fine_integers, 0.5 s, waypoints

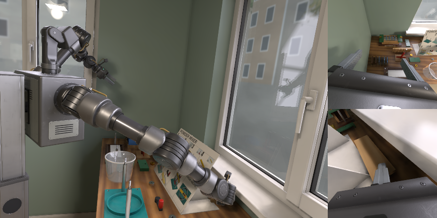R 605 -594 32, 71 47 -53, 55 -83 1, 0. L 594 327 487, 69 -43 -58, -63 -76 -18, 110. Base. Camera -303 -1018 580, 73 67 -16, 68 -72 10
60465,-59369,3218,-24231,-7364,-13423,0,59408,32703,48656,24667,-10159,13491,11000,0,0,0

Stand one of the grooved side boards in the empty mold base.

59461,-60918,2412,-24347,-7355,-13180,24,59555,32546,48636,24681,-10169,13473,11000,1,0,-3
